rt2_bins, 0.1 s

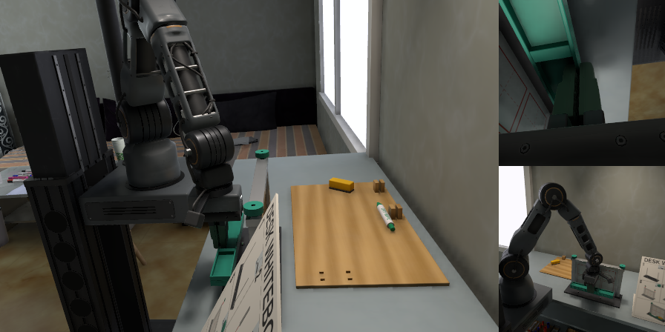R 287 -271 78, 0 0 -100, -100 -3 0, 2. Base. Camera 444 -902 446, -13 94 -33, 99 11 -9

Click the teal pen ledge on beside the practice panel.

0 132 128 122 128 128 128 255 128 128 128
